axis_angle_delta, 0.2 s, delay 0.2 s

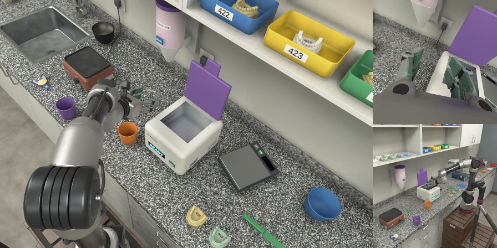R 685 188 275, 87 17 -46, 20 -98 1, 62. Camera 216 -355 1073, 49 36 -80, 68 -73 9

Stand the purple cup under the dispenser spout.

position: -5.0 7.6 -4.9; rotation: -0.03 0.11 0.99 11.7; gripper: 8.5
